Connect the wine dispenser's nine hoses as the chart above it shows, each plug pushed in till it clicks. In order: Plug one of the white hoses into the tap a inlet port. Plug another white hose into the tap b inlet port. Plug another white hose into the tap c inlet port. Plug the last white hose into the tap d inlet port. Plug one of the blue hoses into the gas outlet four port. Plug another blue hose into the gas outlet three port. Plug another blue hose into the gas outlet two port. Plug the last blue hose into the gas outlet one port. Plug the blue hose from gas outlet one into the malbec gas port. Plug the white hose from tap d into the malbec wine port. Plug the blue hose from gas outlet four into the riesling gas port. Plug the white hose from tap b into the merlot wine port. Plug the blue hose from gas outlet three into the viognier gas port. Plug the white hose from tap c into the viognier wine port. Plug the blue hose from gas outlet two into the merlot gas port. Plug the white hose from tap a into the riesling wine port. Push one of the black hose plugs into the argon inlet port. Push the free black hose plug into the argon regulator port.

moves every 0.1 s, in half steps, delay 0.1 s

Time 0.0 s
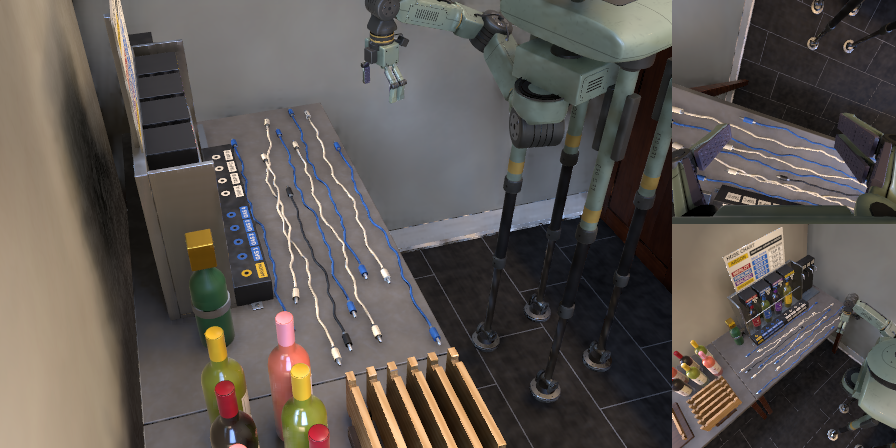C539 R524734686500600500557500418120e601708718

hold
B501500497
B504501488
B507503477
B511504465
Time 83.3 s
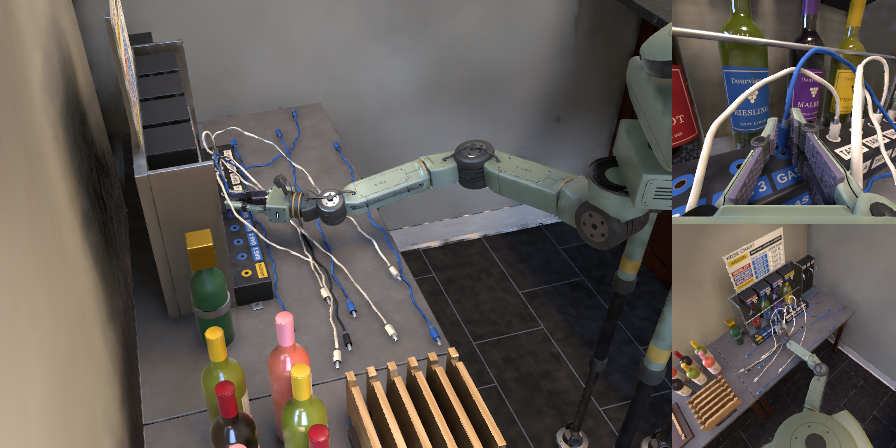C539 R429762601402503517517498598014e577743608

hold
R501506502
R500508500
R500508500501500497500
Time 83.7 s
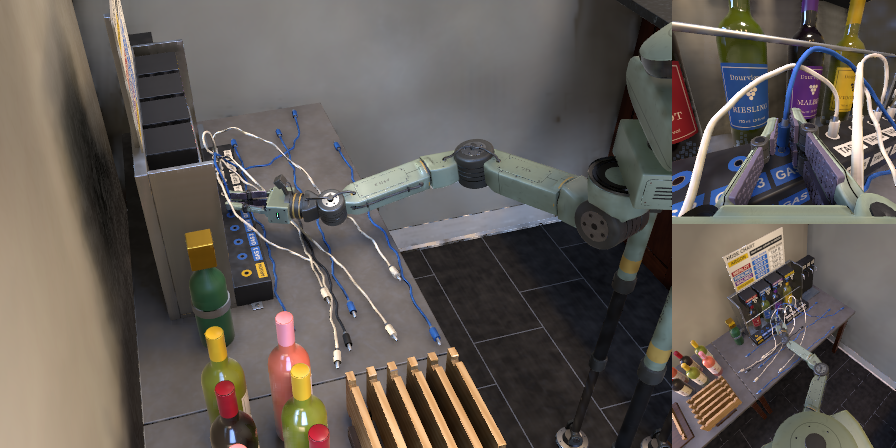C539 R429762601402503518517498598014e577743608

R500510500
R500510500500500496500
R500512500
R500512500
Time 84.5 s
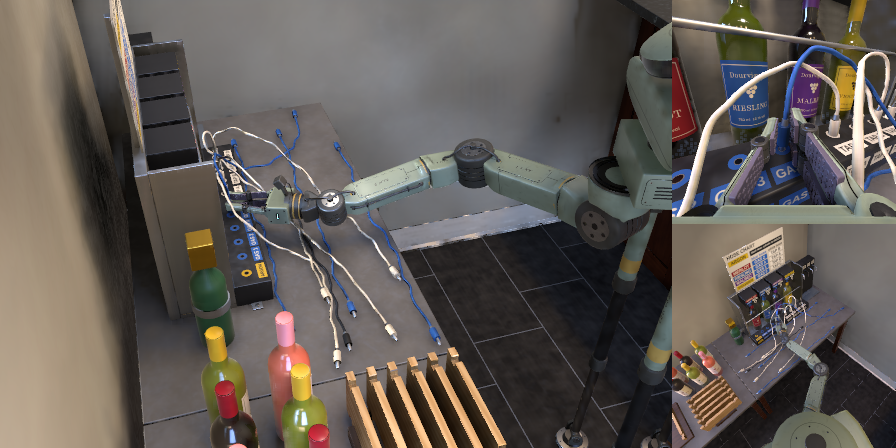C539 R429762601402504517517497598014e576742608

R500512500500500496500
hold
R500512500
hold
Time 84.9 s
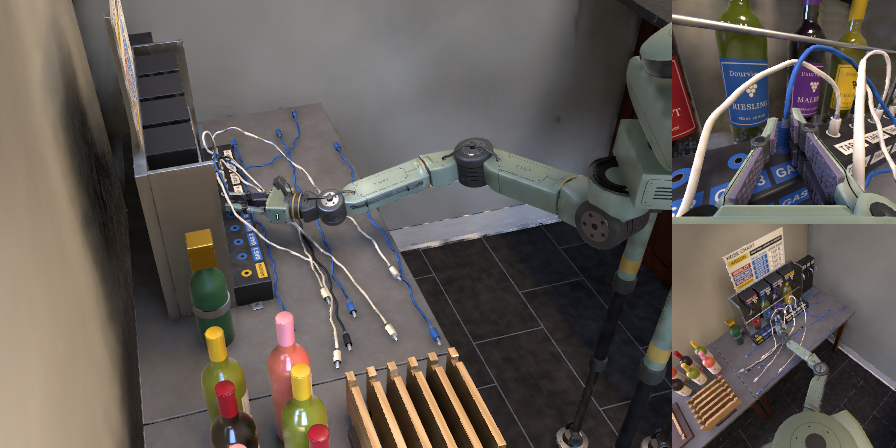C539 R429763601402505517517497598014e576742608

R500514500
hold
hold
R498502501500500500500
hold
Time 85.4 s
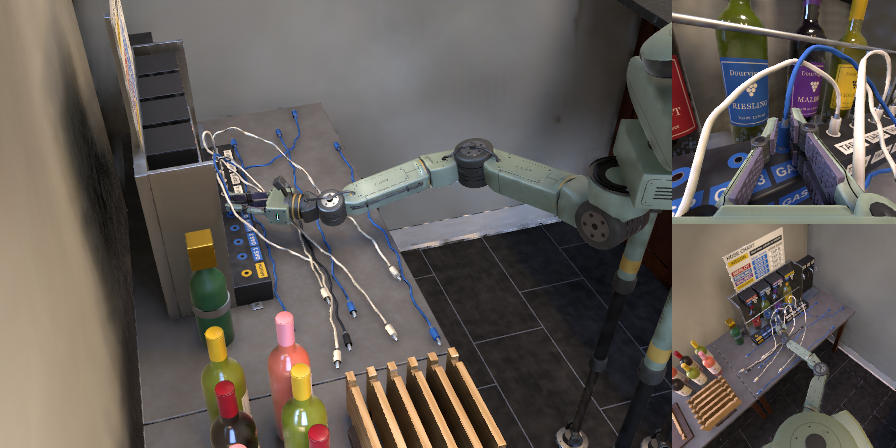C539 R429763601402505517517497598014e576742608

hold
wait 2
R498488501498500501500
R498478501498500504500
R498484501
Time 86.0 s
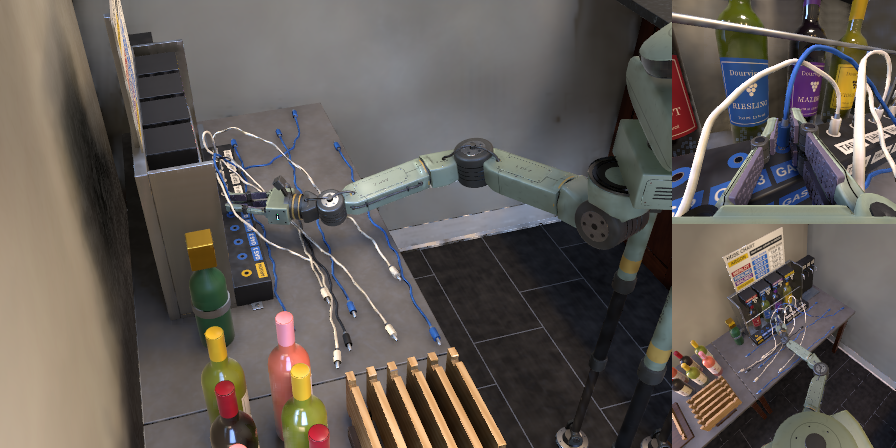C539 R429763601402506517517498599014e576741608

R500498500
R500512500
R500516500
R498512501
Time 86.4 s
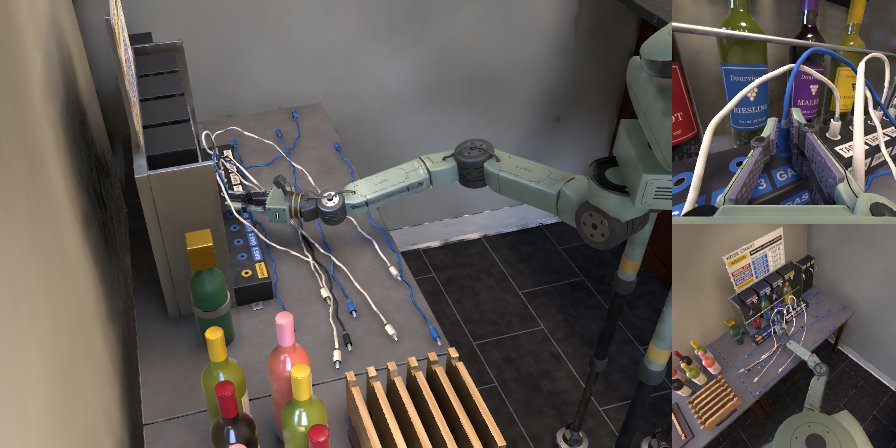C539 R429762601402504517517498598014e577743608

hold
R498510501
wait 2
R498522501500500491500
R498534501499500487500
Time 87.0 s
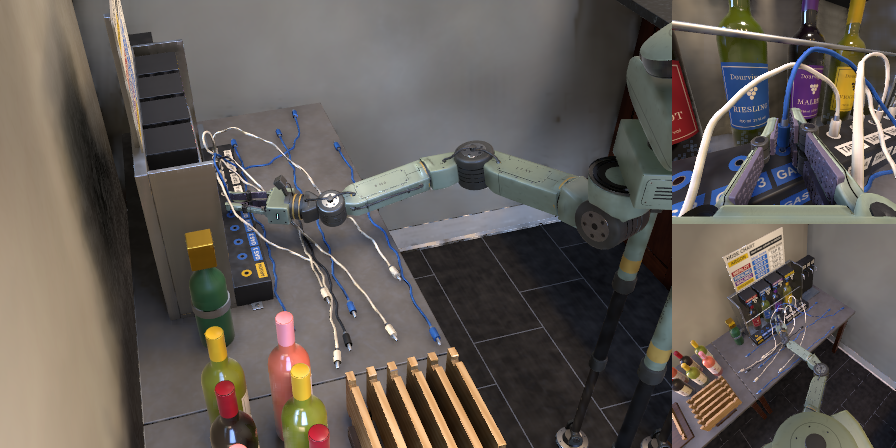C539 R429762601402503517517498599014e577744608

R500538500499500489500
R501550502
R501558502
R501562502
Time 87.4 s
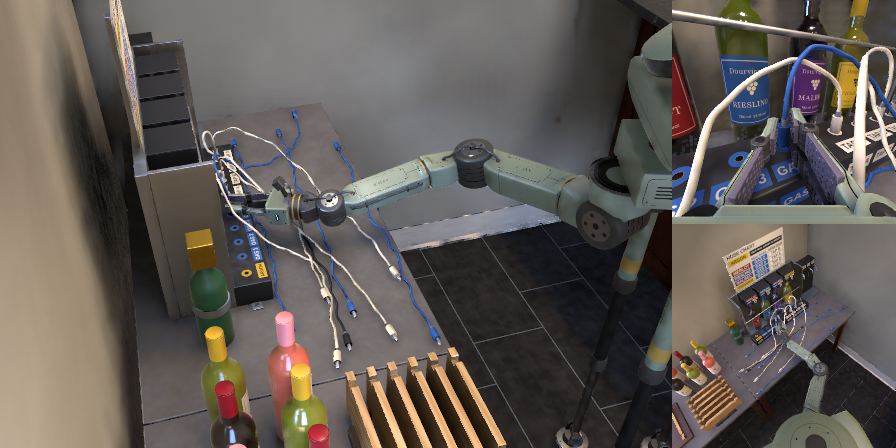C539 R429765601402506517517498599014e576744607

R499560503
hold
hold
R499544503498502492500
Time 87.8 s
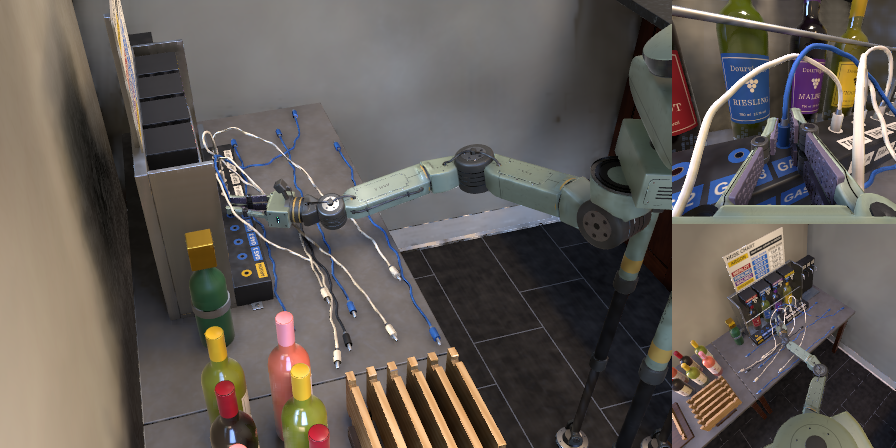C539 R429765601402504517517498599013e576746607

R498526501499500498500
R498510501499500498500
R498496501
R498494501
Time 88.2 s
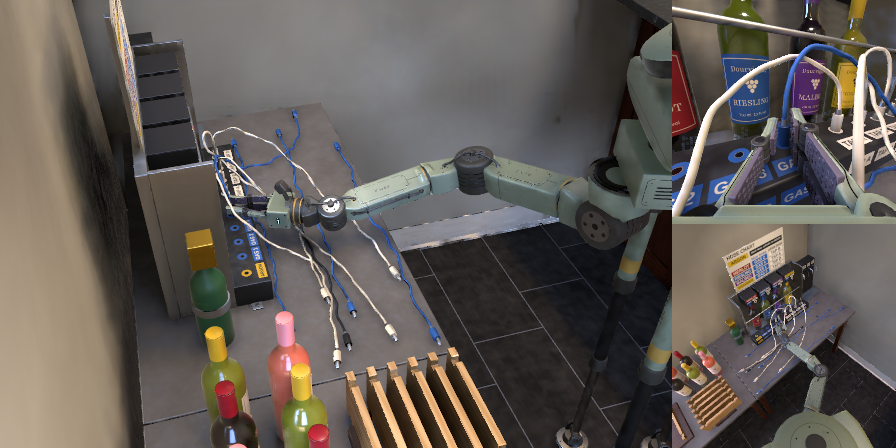C539 R429765601401503517517498599013e577747607

hold
hold
R500498500
hold
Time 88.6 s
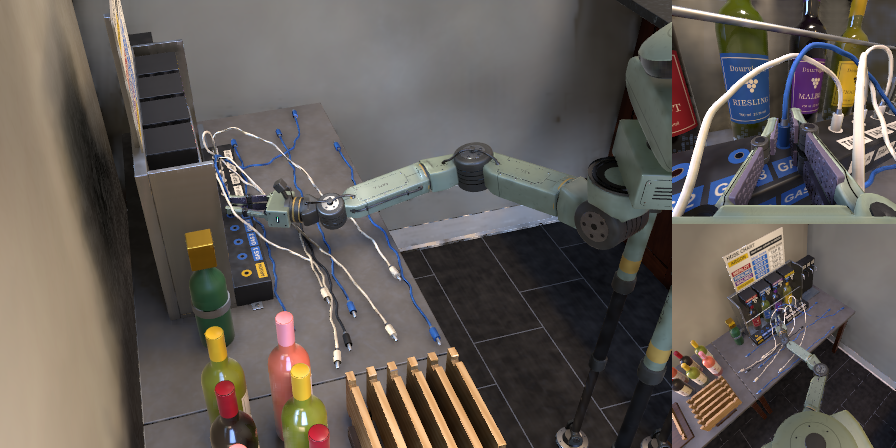C539 R429765601402504517517498599013e577745608

hold
hold
R500500500500500500513
hold
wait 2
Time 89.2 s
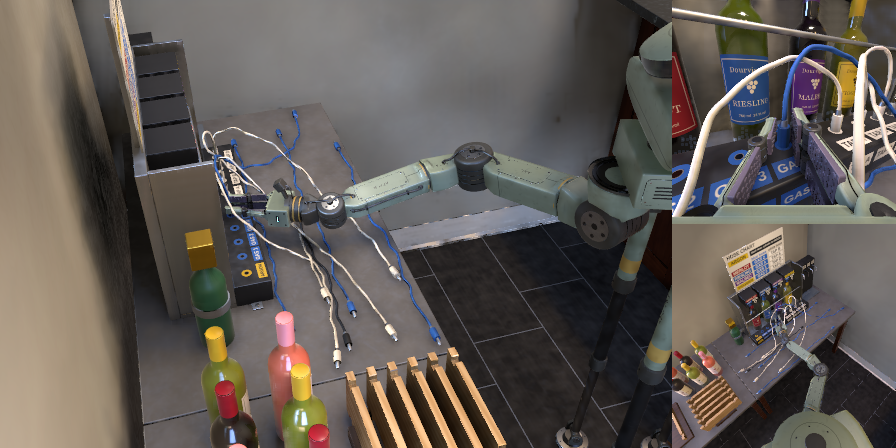C539 R429764601402504517517498598022e576744608

hold
hold
R510498497
R531492494
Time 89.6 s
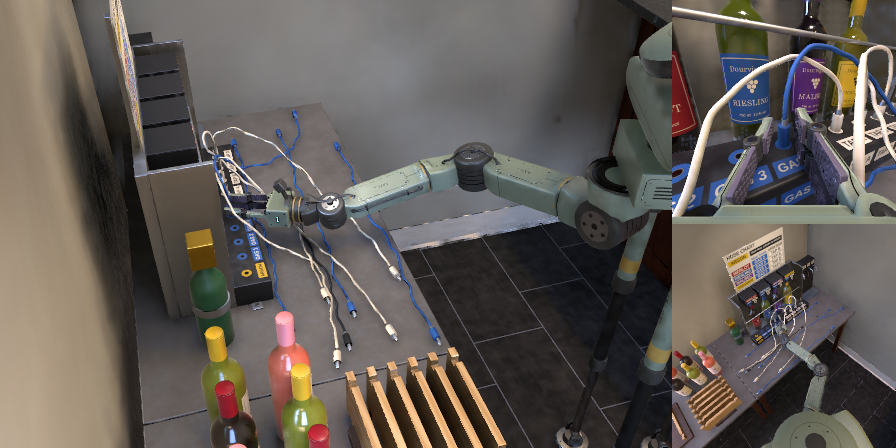C539 R429765601402504517517498599027e576745608

R552478494499502498500
R562458492499506494500
R557442491497510486503
R538432494493516476500
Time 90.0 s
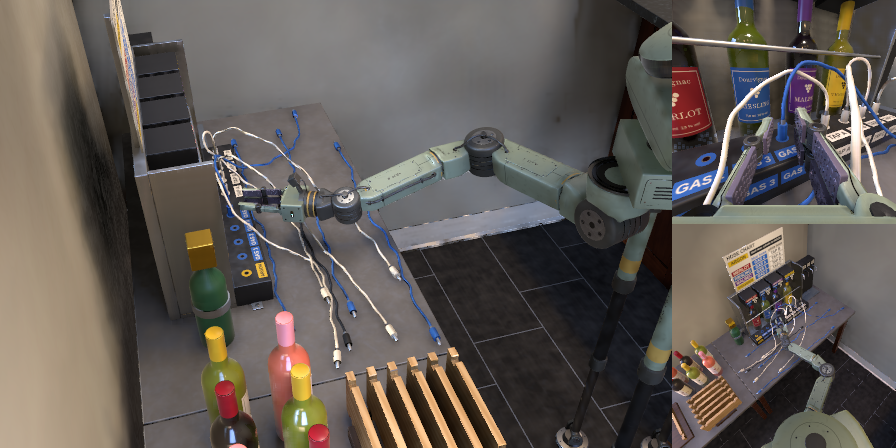C539 R440758599402507520520498598027e583738614

R525424495492522470510
R524424486491524468500
R531432473489524469511e493398463
R541448458487524468500e491446473
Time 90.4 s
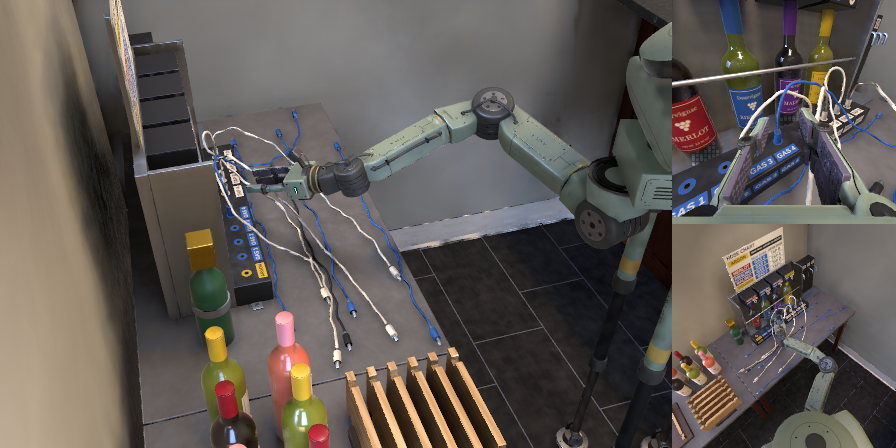C539 R448741596411531535536499593040e584706609

R547468446487524468512e484480479
R551484439485522469500e476500482
R554496433483522470500e472496475
R554502433484524472500e470488467
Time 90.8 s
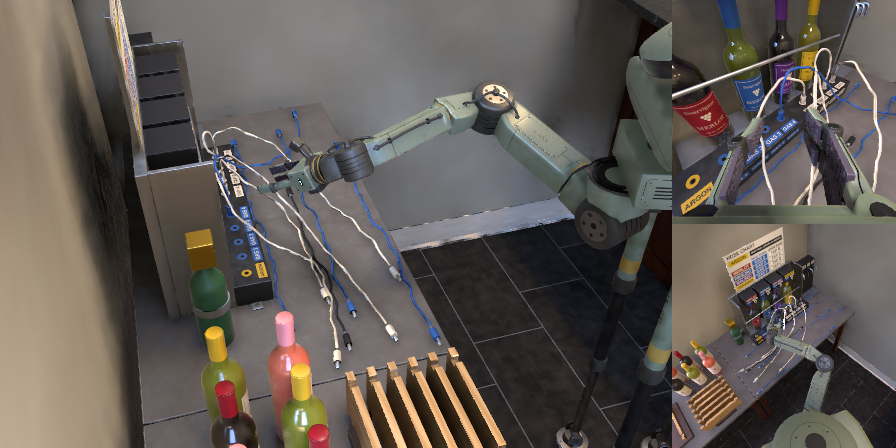C539 R457737586425550543549499587052e581704607

R555502430482524473500e462502466
R552504434481524474500e461512467
R553506435478524473500
R555504430478524473500
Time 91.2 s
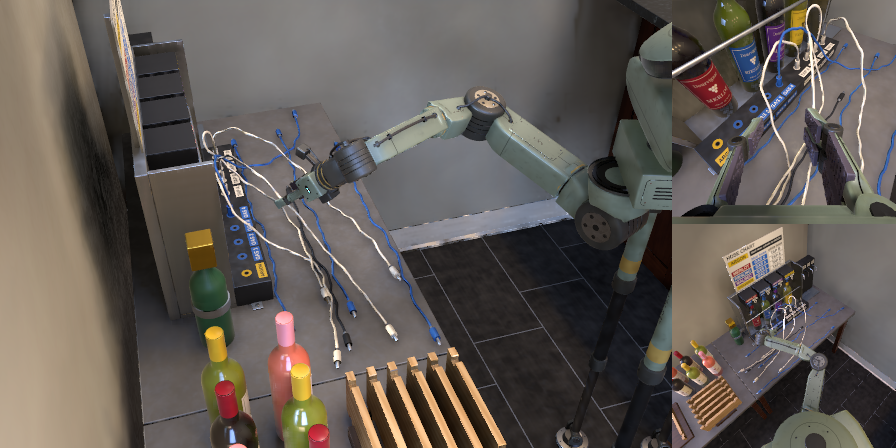C539 R468738572444569546563500578052e574704601

R555502430477524476500
R553504431477524476500e477486463
R553506431476522477500e480484465
R553502431474524478500e480494470
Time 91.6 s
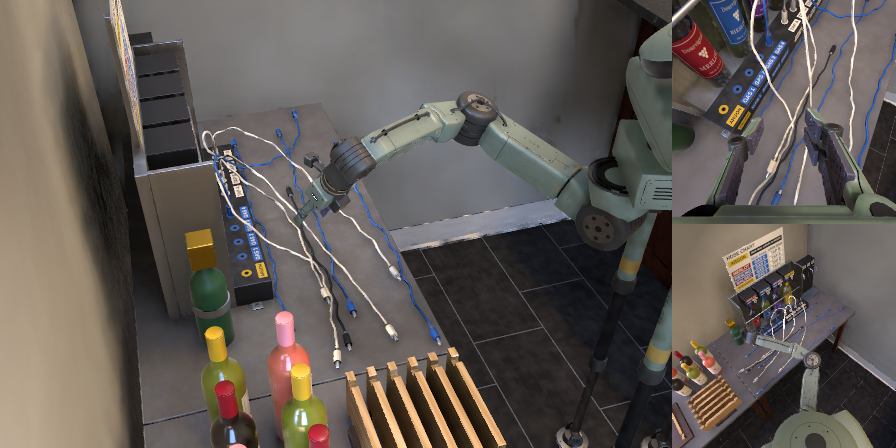C539 R481739555467586540577500564052e568701591

R552506434473524481500e480508477
R553512431473524481500e483512482
R550522435471522482500e491502489
R544538440470522483500e495508498
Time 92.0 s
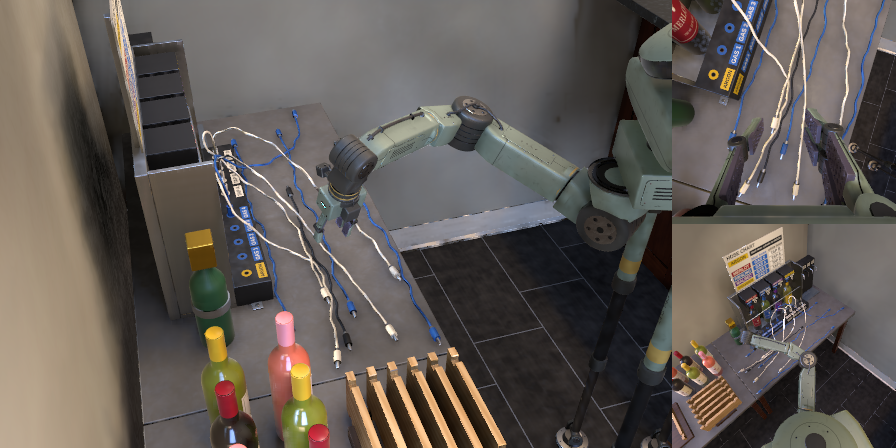C539 R491741543483594528585500552052e565703588

R537556451471524485500e494530510
R525572467472524486500e495552519
R514578480470524487500e499562526
R507580489471522489500e503566530
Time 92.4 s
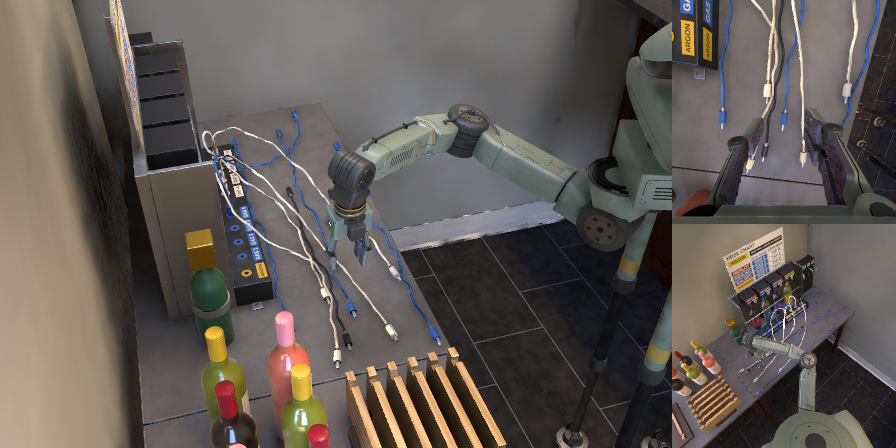C539 R498753535496599510593500537052e564708590

R503574494476516491500e506560527
R501566497485508495500e503550517
R500548500e504530511
R500522500
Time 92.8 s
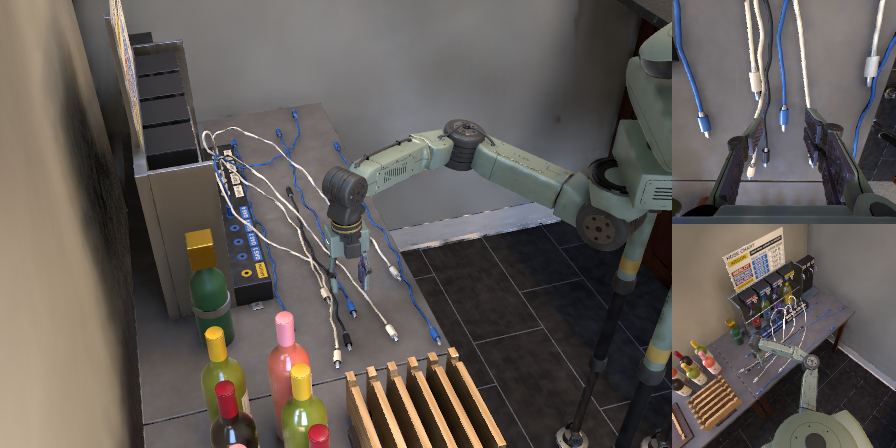C539 R499768533502600495596499528052e564721595

hold
R500500500
hold
R500504500500502500469
R498514501
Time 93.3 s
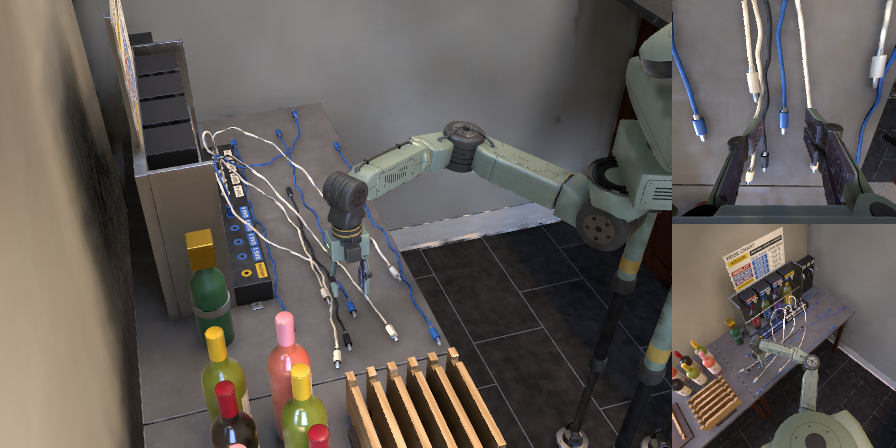C539 R499770533502600495596500527052e565722596

R499524503
R501528502
R502528499500502500500
R500530500
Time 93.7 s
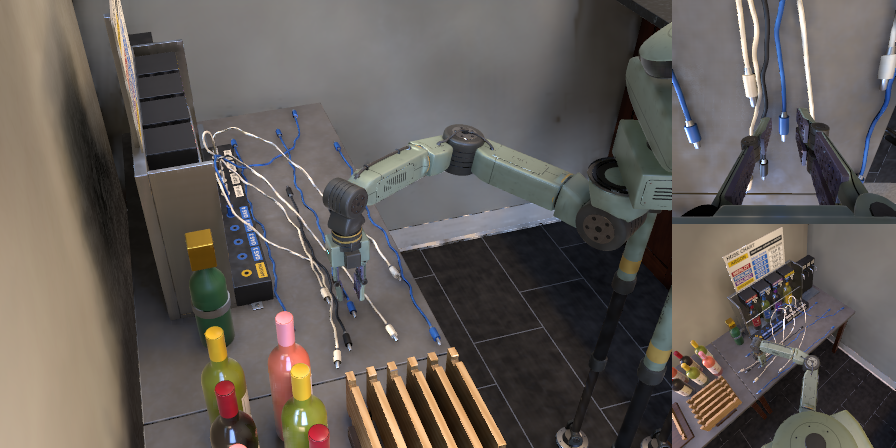C539 R499775534502600495596500527026e565725596

R500528500
R500524500
R500518500
R500510500
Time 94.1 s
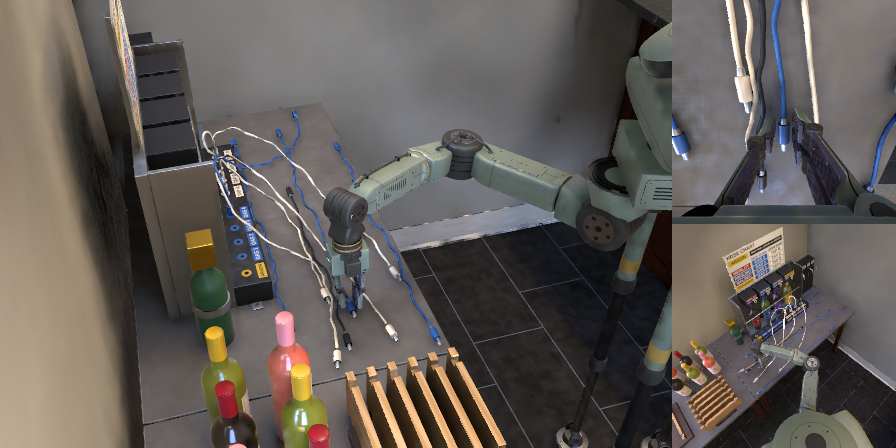C539 R499781534502600496597500526021e565728596

hold
R500500500501500502479
hold
R500500500500500500500
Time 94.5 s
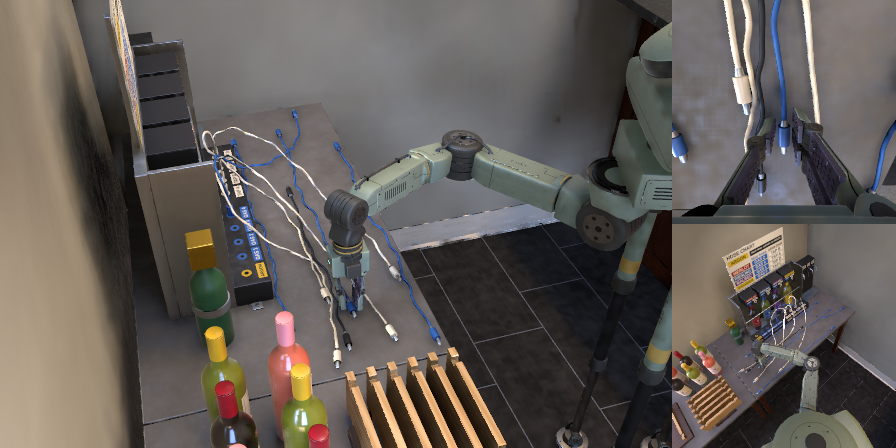C539 R499781534501600496597500526020e565729597

hold
hold
hold
hold
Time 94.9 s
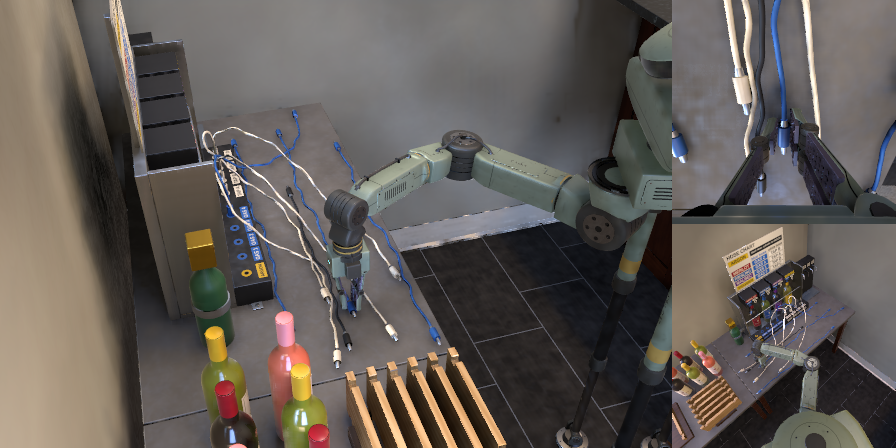C539 R499781534501600496597500526014e565729597

hold
hold
hold
R499476503e503478501
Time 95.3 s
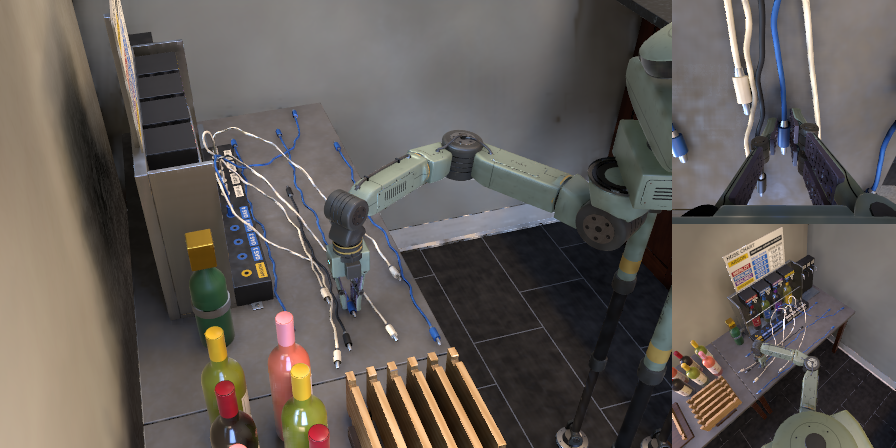C539 R499781534501600496597500526014e565729597

R497450506503500501500
R492428514516500505500
R488424519529500507500
R480420521537500509500
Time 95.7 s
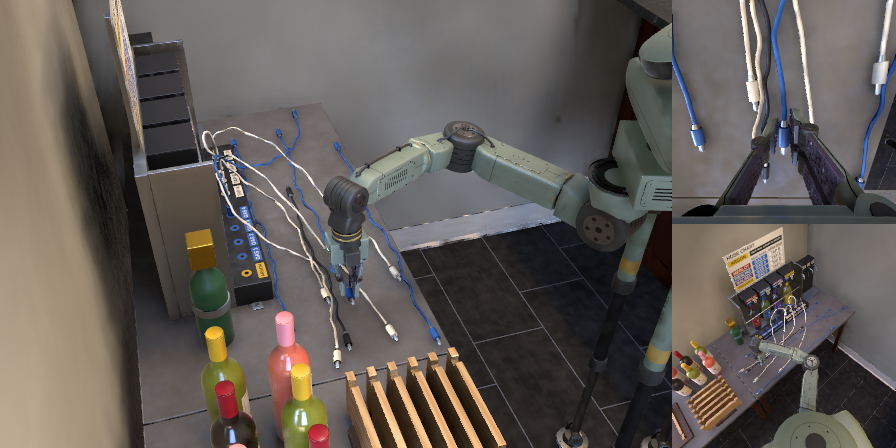C539 R498770536499600503597500526014e565722595

R474424524538500511500e486428455
R468428525538496511500e490432455
R465434527535490510500e491442457
R462442526534484511500e495456464
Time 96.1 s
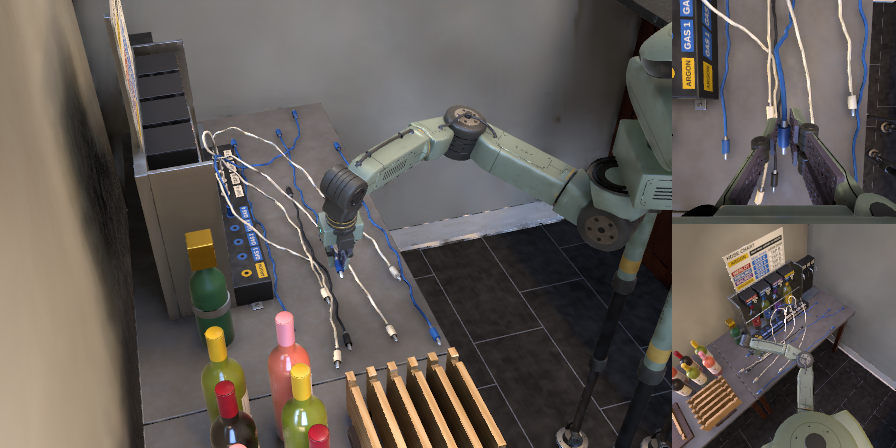C539 R492754541492595530596499528014e562707586

R458448526532480512500e499462470
R453452527530478513500e502466476
R451454528530478513500
R451458530529476515500
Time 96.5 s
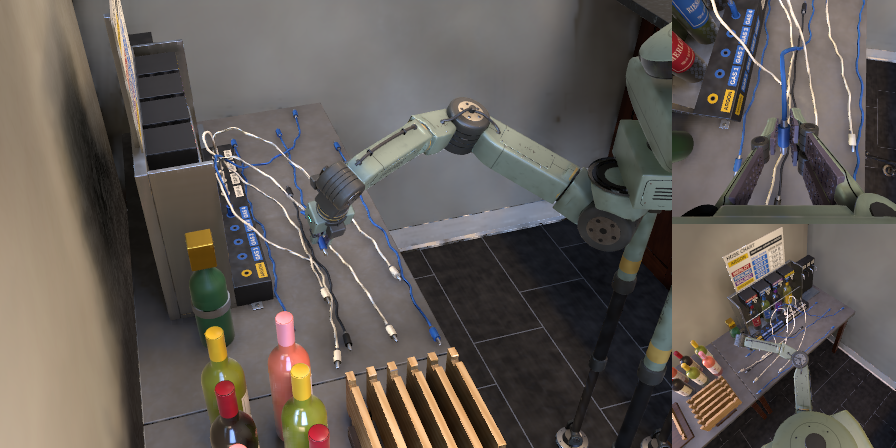C539 R481742547477583550590499543014e561697578

R450462533528476516500
R451468539528478516500
R450470542529478518500e508504518
R451476547528476521500e509518532
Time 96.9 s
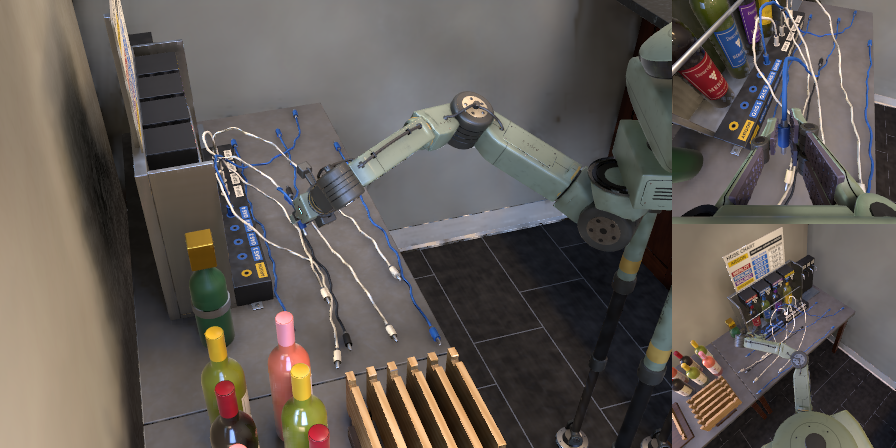C539 R472735554461570560583499556014e562695578

R452482550526476522500e510528542
R456486552524478521500e515528547
R455490555524478521500e517534550
R458494556523476524500e522530552
